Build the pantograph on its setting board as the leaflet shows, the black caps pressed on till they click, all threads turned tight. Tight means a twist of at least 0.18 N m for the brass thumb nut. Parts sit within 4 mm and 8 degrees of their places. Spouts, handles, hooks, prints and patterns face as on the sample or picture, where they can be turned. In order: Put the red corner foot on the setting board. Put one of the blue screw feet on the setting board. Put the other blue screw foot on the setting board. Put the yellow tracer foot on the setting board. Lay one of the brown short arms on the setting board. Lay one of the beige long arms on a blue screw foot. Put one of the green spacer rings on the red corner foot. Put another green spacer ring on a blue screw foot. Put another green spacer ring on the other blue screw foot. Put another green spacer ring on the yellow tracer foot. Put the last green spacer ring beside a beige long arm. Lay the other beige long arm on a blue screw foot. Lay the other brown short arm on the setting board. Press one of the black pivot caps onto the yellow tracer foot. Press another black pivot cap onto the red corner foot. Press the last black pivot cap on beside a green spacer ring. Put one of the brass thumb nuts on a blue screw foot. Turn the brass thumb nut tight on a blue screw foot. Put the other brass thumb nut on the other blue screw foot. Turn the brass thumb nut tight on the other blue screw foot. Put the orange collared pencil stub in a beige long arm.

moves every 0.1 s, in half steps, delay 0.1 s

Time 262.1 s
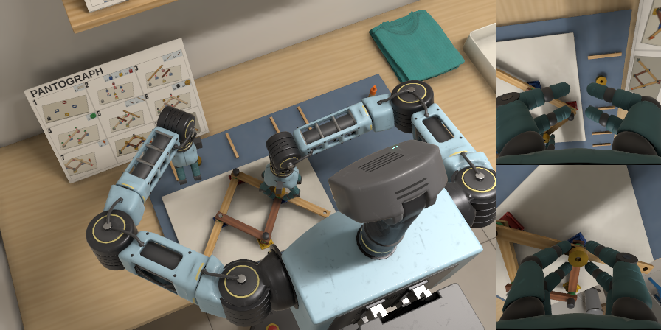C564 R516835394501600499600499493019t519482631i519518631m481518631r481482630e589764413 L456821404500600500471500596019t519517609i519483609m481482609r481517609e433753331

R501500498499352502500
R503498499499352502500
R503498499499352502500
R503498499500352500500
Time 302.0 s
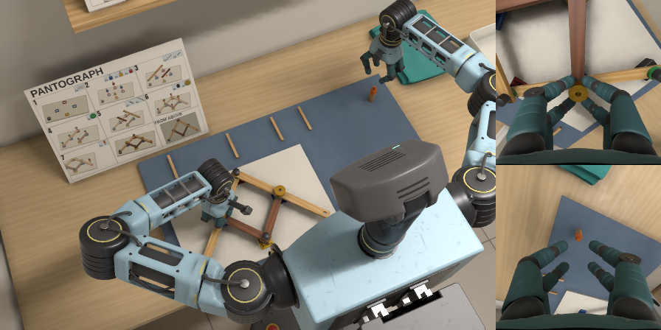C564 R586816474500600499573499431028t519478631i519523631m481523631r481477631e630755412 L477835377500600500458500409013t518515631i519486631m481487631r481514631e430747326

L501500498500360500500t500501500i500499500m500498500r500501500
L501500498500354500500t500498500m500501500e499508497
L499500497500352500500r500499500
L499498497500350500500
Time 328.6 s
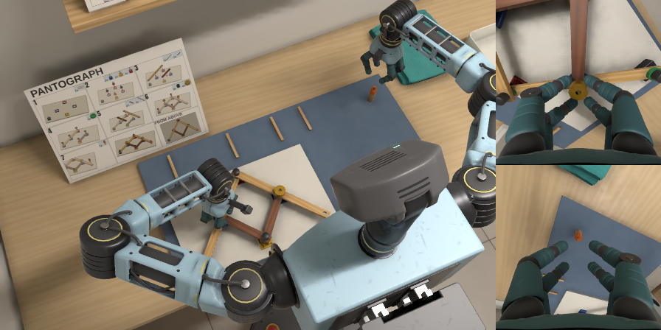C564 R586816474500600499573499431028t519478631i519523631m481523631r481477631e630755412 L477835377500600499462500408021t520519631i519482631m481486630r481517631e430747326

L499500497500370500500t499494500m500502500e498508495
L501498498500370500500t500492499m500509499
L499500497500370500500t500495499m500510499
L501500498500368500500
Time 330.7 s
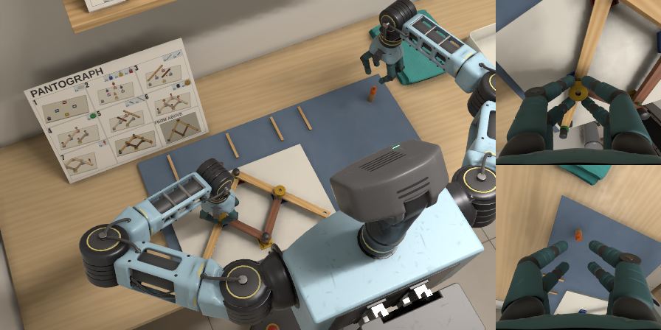C564 R586816474500600499573499431028t519478631i519523631m481523631r481477631e630755412 L477835377501600499600499492006t519511631i519488631m481489631r481512631e430752323

L499498497500584500500t500495500i500506500m500506500r500494500e501490507
L499498497500562500500t500498500i500503499m500503499r500497499
L501500498500536500500t499497498i500508496m500506497r500493496
L501500498t499494496i500513493m500509494r500487493
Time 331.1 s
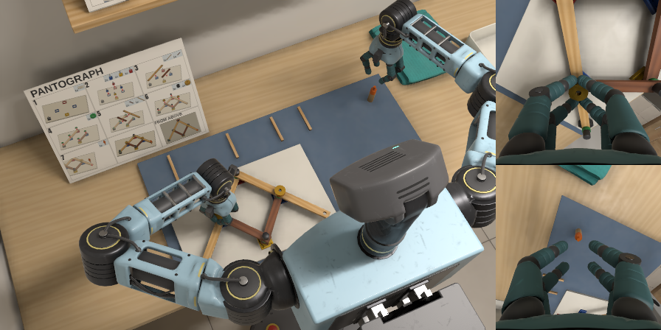C564 R586816474500600499573499431028t519478631i519523631m481523631r481477631e630755412 L477835377500600500588499452000t519506631i519490633m481494631r481509632e430751324

Lt499494496i500516492m500510494r500485493
Li500515493r500486493
Lt499494497i500515493m500510495r500486493
hold
hold
L503496499
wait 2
L503496499500526500500
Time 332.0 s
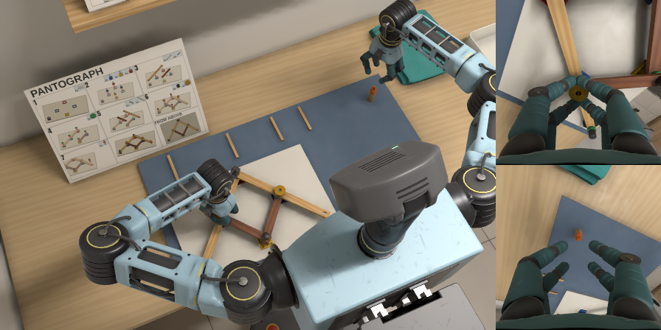C564 R586816474500600499573499431028t519478631i519523631m481523631r481477631e630755412 L477836377500600499584499446000t520504629i519491632m481496630r481508631e430751324

L503496499500550500500
L503496499500570500500
L503496499501574498500
L504496497501556498500
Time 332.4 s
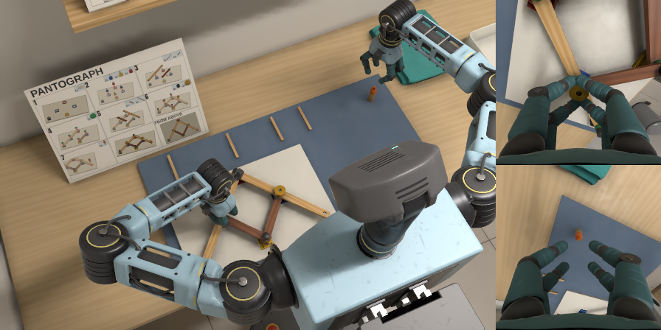C564 R586816474500600499573499431028t519478631i519523631m481523631r481477631e630755412 L477836377500600499573499431000t521503629i519491632m481497629r481508631e430750324

L504496497500534500500
hold
L504498497t498496498
Lr500486494
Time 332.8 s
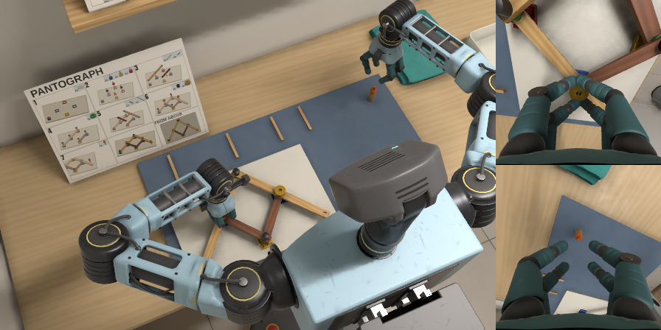C564 R586816474500600499573499431028t519478631i519523631m481523631r481477631e630755412 L477835377501600499554499416000t521503629i519491631m481497629r481508631e430750325

hold
L504498497500504500500m500508496
L504498497500524500500
L504498497500548500500
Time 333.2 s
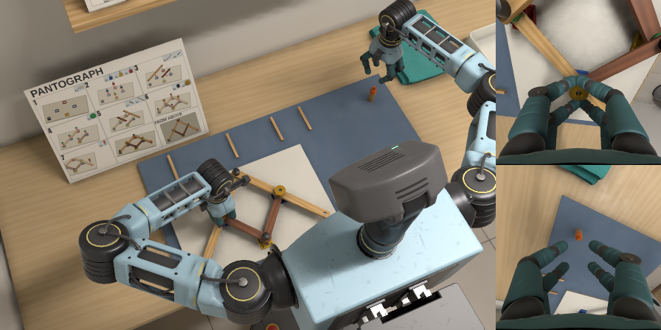C564 R586816474500600499573499431028t519478631i519523631m481523631r481477631e630755412 L477835377500600499553499415000t520503629i519491631m481498629r481506630e430750325

L504498497500568500500e501488507
L503496499500572500500
L503496499500556500500
hold
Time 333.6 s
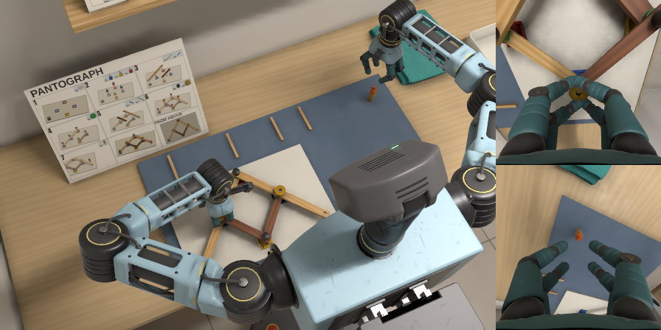C564 R586816474500600499573499431028t519478631i519523631m481523631r481477631e630755412 L477836377500600499527499404000t520499628i519492631m481501627r481509632e430749325

hold
hold
Li500516493r500482492
Lm500502499
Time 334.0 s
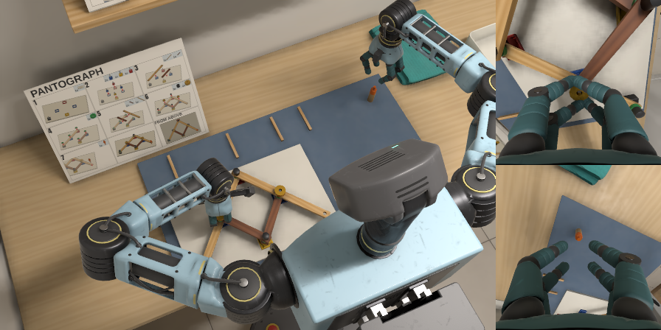C564 R586816474500600499573499431028t519478631i519523631m481523631r481477631e630755412 L477835377500600499514499401000t520498627i519491632m481503626r481511633e430748325

L504498497500508500500
L504498497500528500500
L504498497500548500500
L504498497500546500500
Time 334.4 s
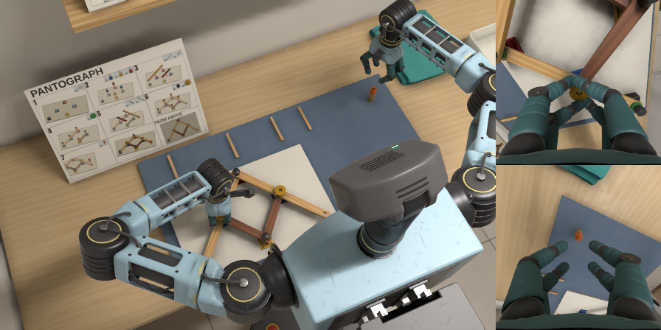C564 R586816474500600499573499431028t519478631i519523631m481523631r481477631e630755412 L477835377500600499507499400000t520498627i519489632m481504626r481512633e430748325

L504498497500532500500
hold
hold
hold
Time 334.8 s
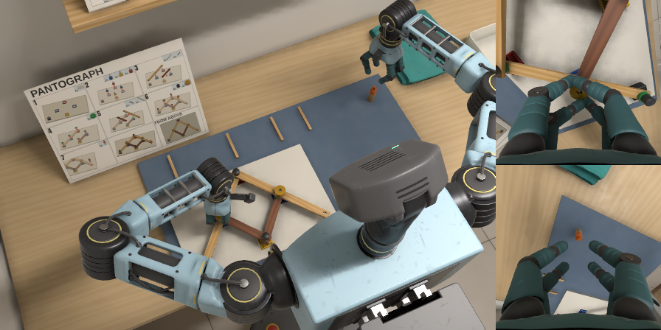C564 R586816474500600499573499431028t519478631i519523631m481523631r481477631e630755412 L477835377500600500491500400000t520498626i519489633m481504626r481512633e430748326

hold
L503502495500538500500
L503502495500568500500
L503502495500568500500
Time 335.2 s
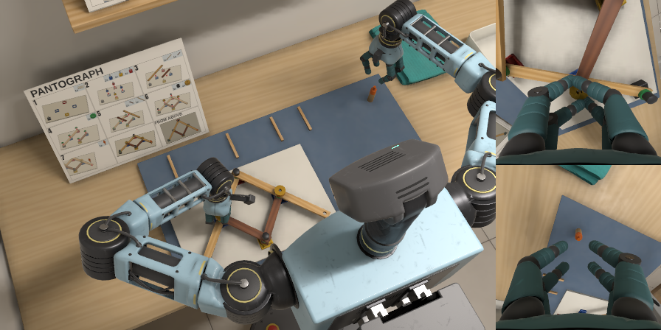C564 R586816474500600499573499431028t519478631i519523631m481523631r481477631e630755412 L477835377500600500482500402000t520497626i519489633m481504625r481512633e430748326

hold
L502504496500522500500
hold
hold
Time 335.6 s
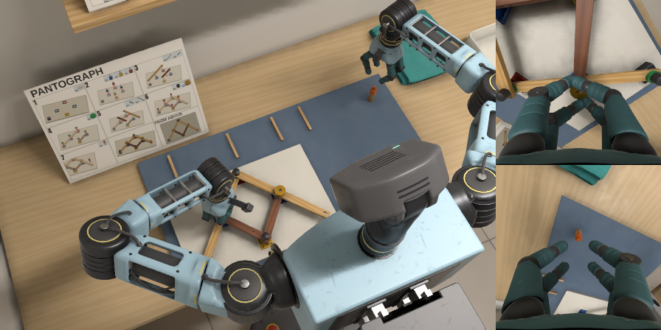C564 R586816474500600499573499431028t519478631i519523631m481523631r481477631e630755412 L478834377500600500459500409000t520497626i519489633m481503626r481510632e430747326

hold
L500506496498496499500r500484493
L502506496498492499500t499505503i500512494m500497501r500490495
L502506496500486500500t499513504i500501497m500487504r500501498
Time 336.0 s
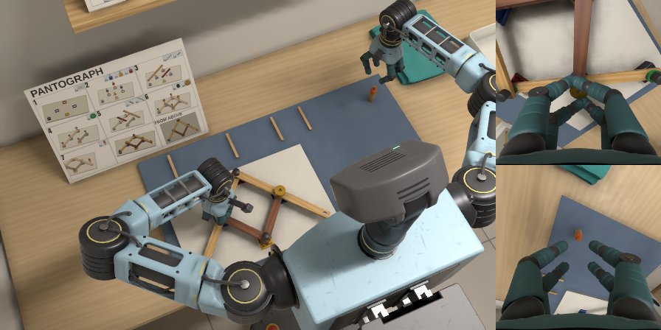C564 R586816474500600499573499431028t519478631i519523631m481523631r481477631e630755412 L477834377501600500459500409000t520498626i519489633m481503626r481509632e430747326

L502506496500474500500t499518505i500494499m500481505r500508499
L500506496500442500500t499518505i500493499m500479505r500509499
L500506496498406499500t499515503m500479504r500509500e500506500
L500502496500378500500i500496500m500484502
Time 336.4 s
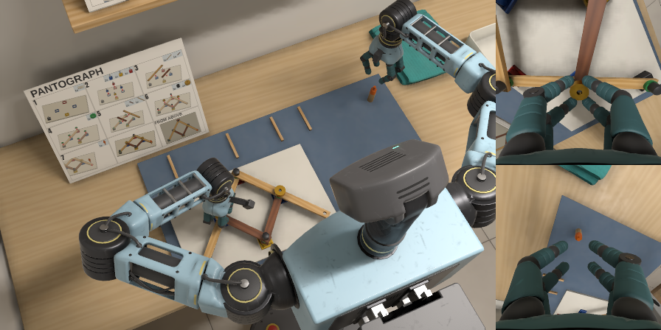C564 R586816474500600499573499431028t519478631i519523631m481523631r481477631e630755412 L478835377501600500477500403014t519515631i519485631m481487630r481515631e430748325

L502498496500364500500t500502500m500495501r500502500
L502498496499360502500m500502500
L501500498500358500500t500498500r500499500
L499500497500358500500e501508498
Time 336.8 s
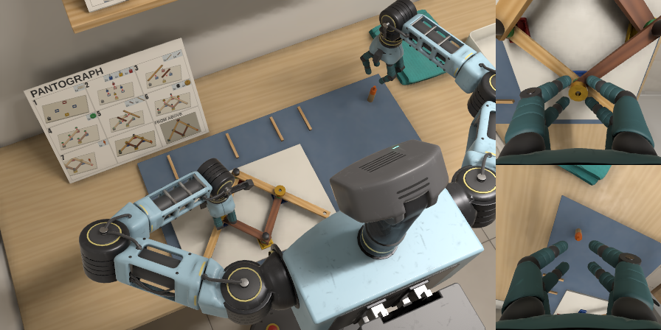C564 R586816474500600499573499431028t519478631i519523631m481523631r481477631e630755412 L478835377501600500539500408021t519519631i519482631m481479631r481519631e430749325

L499500497500358500500m500502500
L499500497500358500500
L501500498500364500500
L501500498500400500500
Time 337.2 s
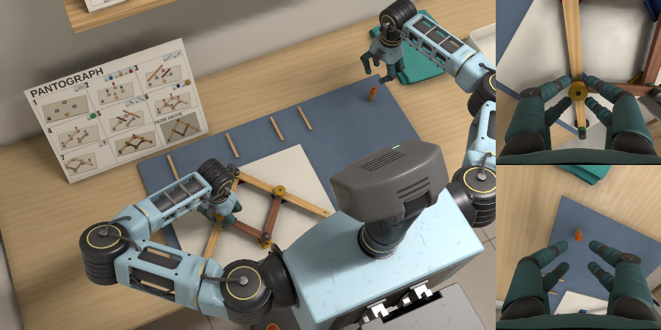C564 R586816474500600499573499431028t519478631i519523631m481523631r481477631e630755412 L478835377501600500592499462020t519518631i519482631m481482631r481518631e430751324

hold
hold
hold
hold
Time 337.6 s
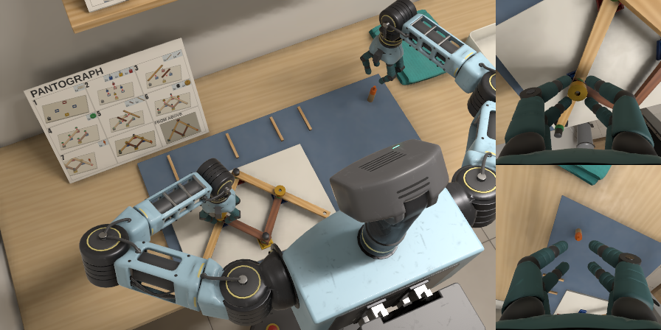C564 R586816474500600499573499431028t519478631i519523631m481523631r481477631e630755412 L478835377501600500600499504020t519518631i519482631m481482631r481518631e430752323

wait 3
L499500497
hold
hold
L499500497500504500500t500494500i500506500m500506500r500495500
L498500499500508500500
L498500499500514500500t500494500r500495500
L499500497500524500500t500494500i500506500m500506500r500495500
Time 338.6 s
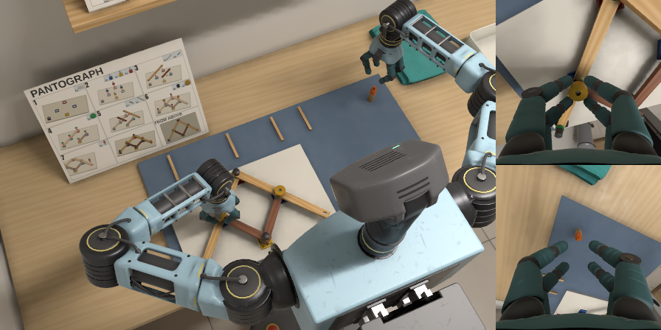C564 R586816474500600499573499431028t519478631i519523631m481523631r481477631e630755412 L477835377501600500600499503012t519514631i519486631m481485631r481515631e430752323

L499500497500554500500t500494500i500506500m500506500r500495500
L499500497500588500500t500494500i500506500r500499500
L499500497500612500500t500499500i500506500m500506500r500501500e500484509
L499500497500618500500t500496498i500505498m500505498r500495498
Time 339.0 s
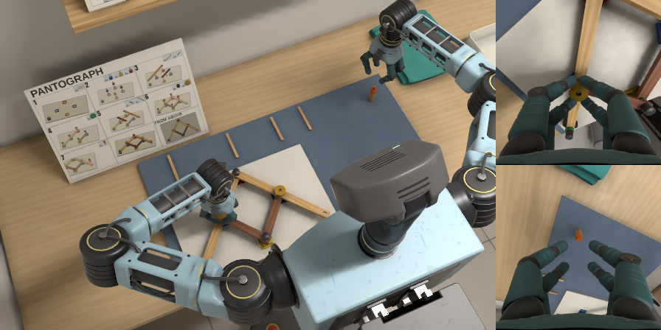C564 R586816474500600499573499431028t519478631i519523631m481523631r481477631e630755412 L477836377501600499598499478001t519508632i519491632m481491632r481511631e430752323

L501498498500590500500t499494497i500510495m500509496r500489496
Lt499491496i500515492m500510494r500484494
hold
hold
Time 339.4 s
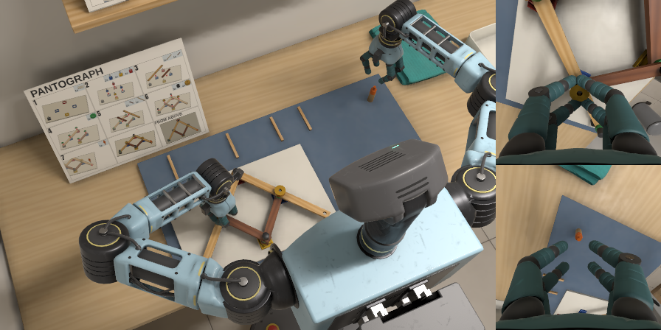C564 R586816474500600499573499431028t519478631i519523631m481523631r481477631e630755412 L477836377500600499574499433000t520503630i519491632m481498629r481510631e430750325

hold
hold
L502498496501538498500
L502498496501570498500
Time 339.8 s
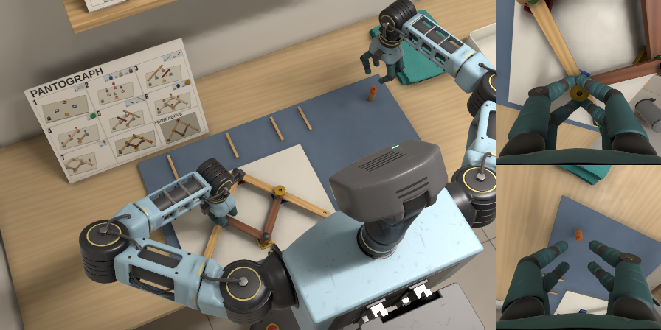C564 R586816474500600499573499431028t519478631i519523631m481523631r481477631e630755412 L477836377500600499572499431000t521503630i519491632m481498629r481509631e430750325

L502498496500568500500
L502498496500544500500
Lr500486494
Li500516493m500507497
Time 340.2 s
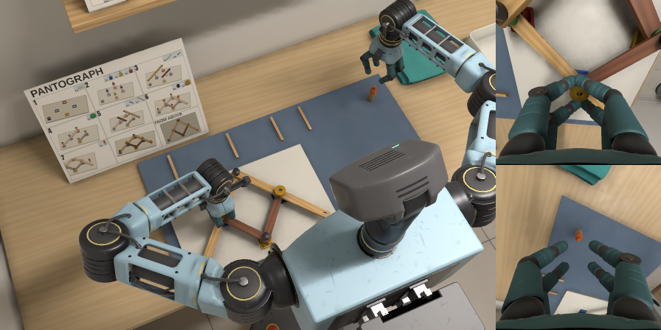C564 R586816474500600499573499431028t519478631i519523631m481523631r481477631e630755412 L477836377501600499548499412000t521501629i519491632m481500628r481507630e430749325

Lr500489495
hold
L501498498502506501500
L501498498502526501500
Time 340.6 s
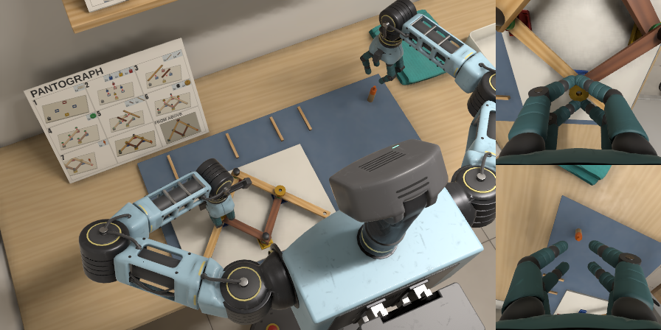C564 R586816474500600499573499431028t519478631i519523631m481523631r481477631e630755412 L477836377501600499545499411000t521502629i519491632m481500629r481506630e430749325

L501498498500548500500
L501498498500566500500
L501498498500572500500
L502498496500556500500i500515493
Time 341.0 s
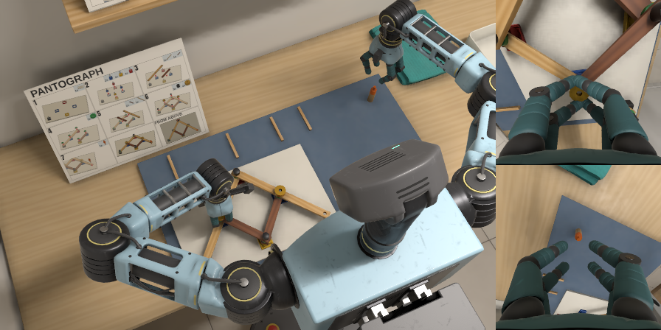C564 R586816474500600499573499431028t519478631i519523631m481523631r481477631e630755412 L477836377501600500522500402000t521499628i519492632m481502628r481510632e430749325

hold
hold
Lr500483492
hold
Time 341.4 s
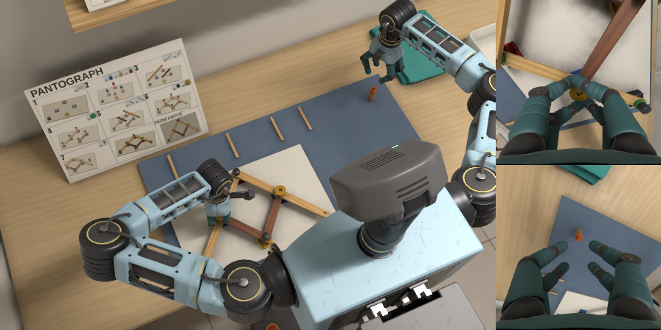C564 R586816474500600499573499431028t519478631i519523631m481523631r481477631e630755412 L477836377501600500504500400000t521497627i519490632m481504627r481513633e430749325

hold
R503500495499492502500 Lt499501501i500515493m500501499r500484493
R503504495499482502500 Lt499509503i500506496m500492502r500492496
R502506492496470503500 Lt499518504i500496498m500482504r500502498
R503508490496462504500 L502498496t499521504i500492499m500478505r500505499
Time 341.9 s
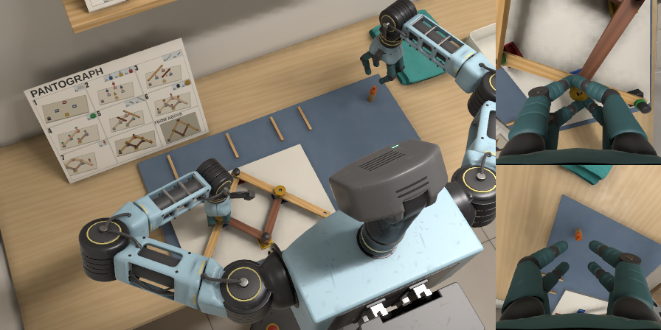C564 R586816474500600499574499433028t519478631i519523631m481523631r481477631e630755412 L477836377501600500503500400000t521497627i519490632m481504627r481513633e430749325

R504510488493456505500 Lt498522504i500491499m500475506
R504510488493454505500 L500498496t498524505m500473507
R503512490494452504500 L501492498t497517502i500497500m500472506
R504512493494452504500 L502478501t499503500m500480503
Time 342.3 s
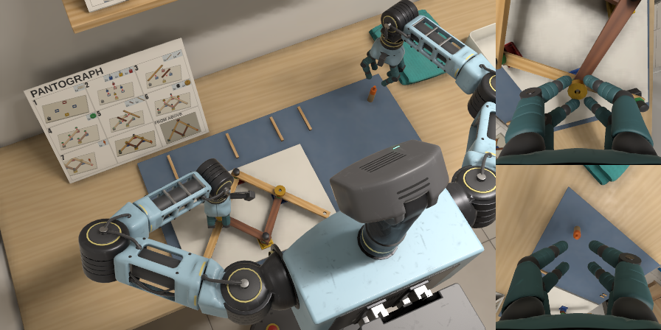C564 R586818473498600495588499452028t519478631i519523631m481523631r481477631e630756412 L477835376500600500503500400020t520518631i519482631m481489629r481517632e430749325

R504512493494452504500 L502454501t499496500i500501500m500499500
R504510491492452503500 L501436498t500494500m500507499
R504510491492452503500 L499420497t500496500m500509499e494466486
R504510493493452501500 L499414497e496464485
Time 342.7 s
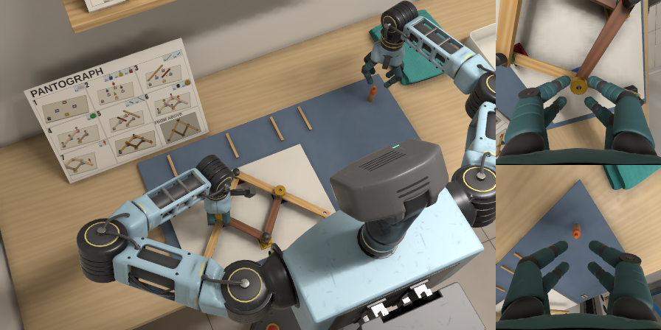C564 R587820472498600491597500477028t519478631i519523631m481523631r481477631e629756412 L477830377501600500503500400022t518520631i519482631m481476632r481518632e430747324

R503510495493452501500e478498509 L499424497m500503500e496468489
R503510495493452501500 L499442497m500502500
R503510495491452500500 L501464498
R503512495492452498500
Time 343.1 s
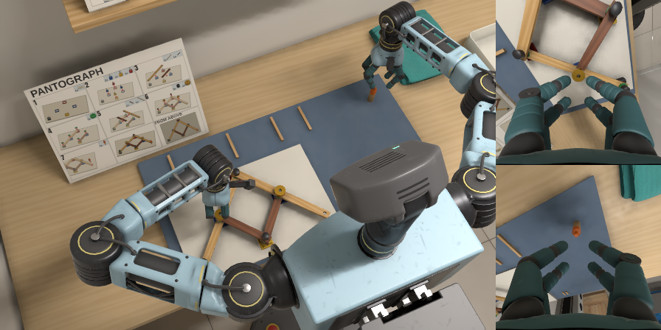C564 R588822471501599486600500503028t519478631i519523631m481523631r481477631e626756413 L477818377501600500503500400021t518518631i519482631m481481631r481518632e429742321

R503514495492452498500
R502514496494454499500
R500516496494454499500
R502520496495458497500
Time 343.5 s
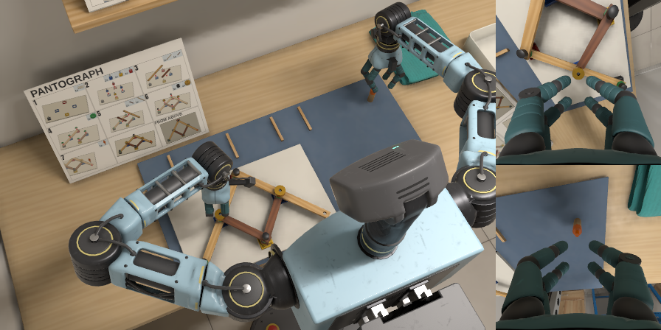C564 R588824471505598482596500529028t519478631i519523631m481523631r481477631e623757414 L477815377501600499503499400021t518518631i519482631m481482631r481518632e429741321

R502522496495468497500
R502522496
hold
R500508496
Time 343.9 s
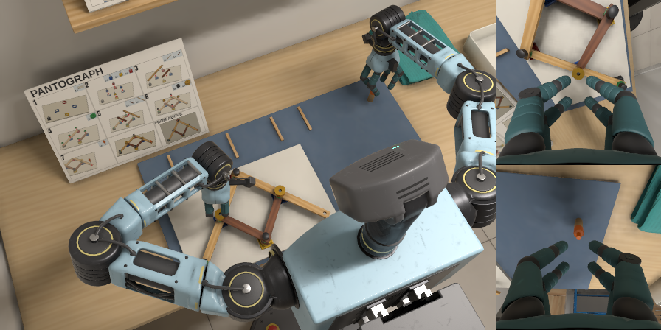C564 R588827470510598481588501547028t519478631i519523631m481523631r481477631e619758415 L477815377501600499503499400021t518518631i519482631m481482631r481518632e429741321

hold
hold
R501500498
hold
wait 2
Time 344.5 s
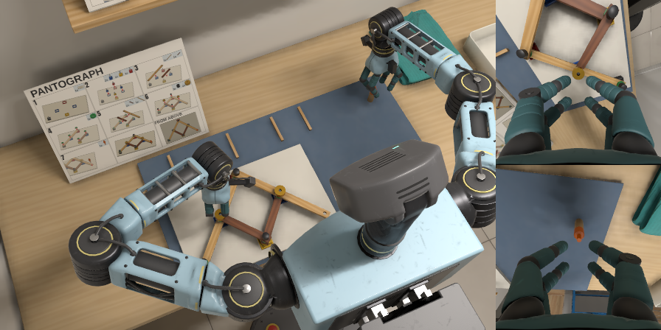C564 R588829470510598481588500548028t519478631i519523631m481523631r481477631e619759415 L477815377501600499503499400021t518518631i519482631m481482631r481518632e429741321

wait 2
R502508496
R502520496
R502532496
R501538498
R501536498
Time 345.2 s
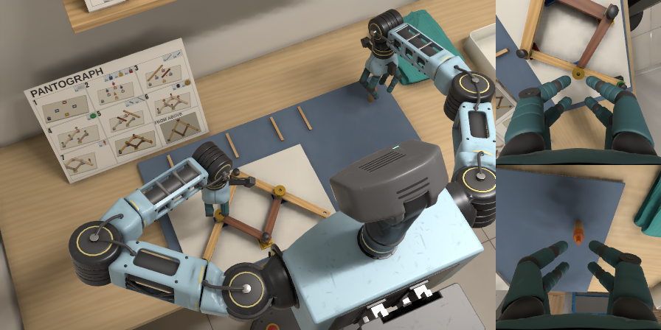C564 R588831470510598481588501548028t519478631i519523631m481523631r481477631e618760415 L477815377501600499503499400021t518518631i519482631m481482631r481518632e429741321

R502530496
hold
hold
hold
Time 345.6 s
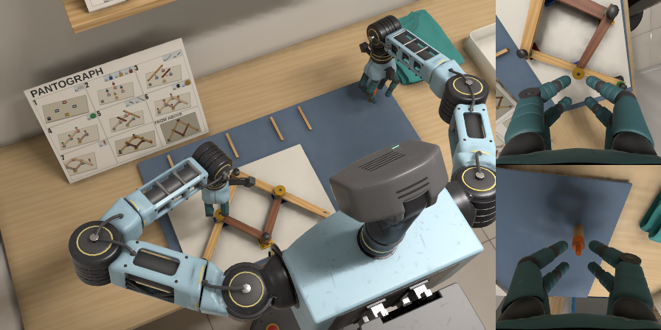C564 R589837470510598480588501548028t519478631i519523631m481523631r481477631e616762414 L477816377501600499503499400021t518518631i519482631m481482631r481518632e429741321

hold
Rt500505500i500494500m500495500r500505500
hold
Rt500505500r500505500
Rt500505500i500494500m500495500r500505500
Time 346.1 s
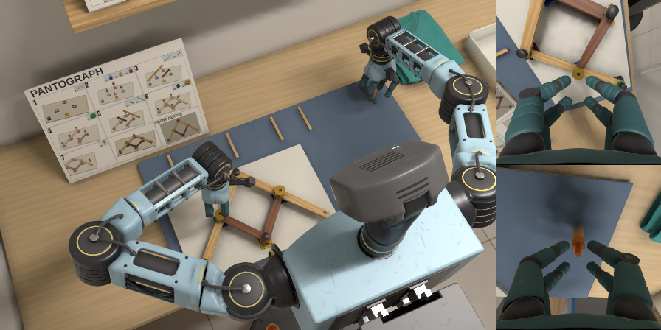C564 R589837470510598481588500548022t519481631i519519631m481520631r481480631e616762414 L477816377501600499503499400021t518518631i519482631m481482631r481518632e429741321

Rt500505500i500494500m500495500r500505500
Rt500505500m500495500r500505500
Rt500500499i500500499m500495500r500505500
Rt500500499i500500499m500495500r500505500
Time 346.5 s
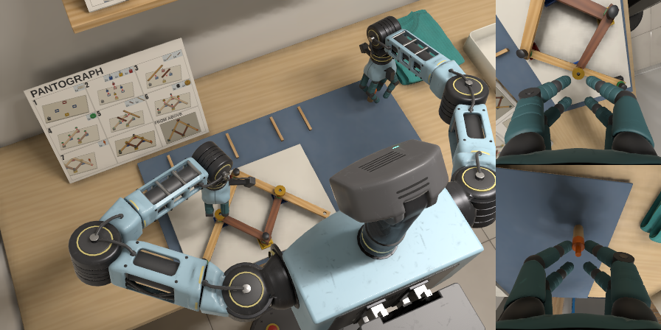C564 R589837470510598481588500548014t519485632i519516632m481515631r481486631e616762414 L477815377501600499503499400021t518518631i519482631m481482631r481518632e429741321

Rm500495500r500505500
Rm500495500r500505500
Rm500495500r500505500
Rm500495500r500505500
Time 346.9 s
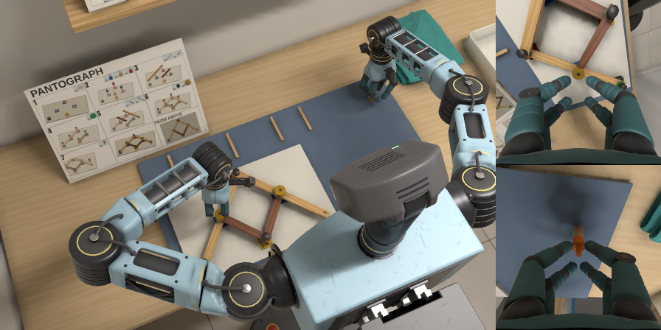C564 R589837470510598481588500548016t519484631i519516631m481509631r481491631e616762414 L477816377501600499503499400021t518518631i519482631m481482631r481518632e429741321

Rt500502500i500496499m500498499r500503499
Rt500505498i500491497m500493496r500507496
Rt500508497i500486495m500489494r500511494
Rt500508497r500511494
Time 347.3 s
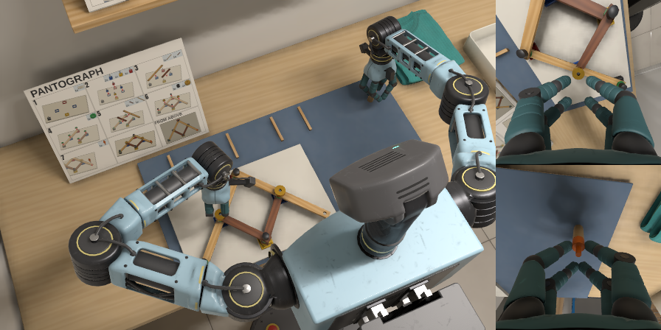C564 R589837470510598481588500548014t519485631i519516631m481507631r481494631e616762414 L477815377501600499503499400021t518518631i519482631m481482631r481518632e429741321

R499496497t500508497i500486494m500489494r500511494
R499486497i500487495
R499470497m500489495
R501446498
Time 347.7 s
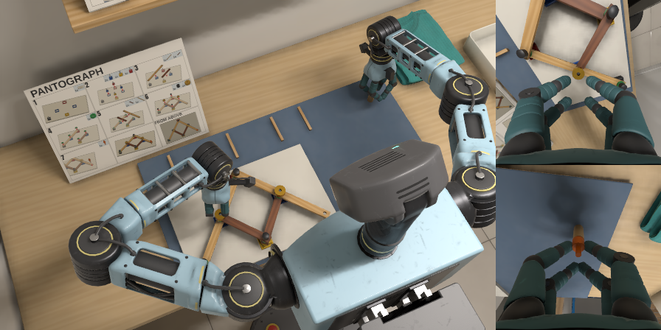C564 R588837470510598481588500548013t519486630i519514631m481506630r481495630e616762414 L477816377501600499503499400021t518518631i519482631m481482631r481518632e429741321

R500430496
R497434487500498500500
R491448473500496500500
R480466445500490500500
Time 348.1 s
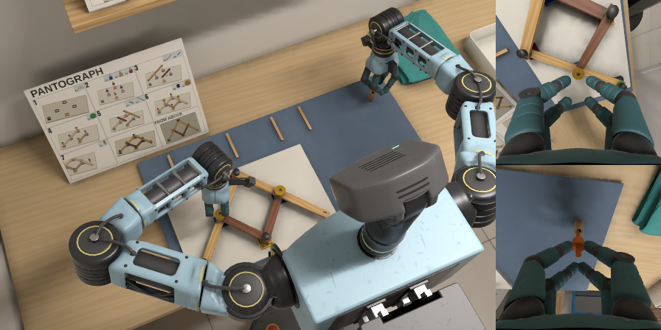C564 R588828470510598481588500548013t519486630i519514631m481506630r481495630e620758415 L477816377501600499503499400021t518518631i519482631m481482631r481518632e429741321

R468476417500486500500
R457482389500480500500
R450486372500478500500
R446488363497476501500
